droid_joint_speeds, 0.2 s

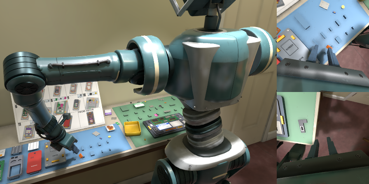R joints 84 79 -122 133 -119 64 37, 269 -307 81, 0 0 -100, 40 -92 0, 27. L joints 41 102 -97 106 135 -23 -93, 243 459 42, 27 -36 -89, -80 -61 0, 31. Torso joints 473. Base. Camera -517 461 656, 84 -34 -44, -37 -93 0

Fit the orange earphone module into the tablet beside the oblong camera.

[0.02, 0.02, 0.01, 0.02, 0.02, 0.02, -0.01, 0.76, 0.38, -0.15, -0.39, -0.53, 0.86, -0.93, -1.80, 0.72, -0.008, 0.000, 0.000, 0.00]
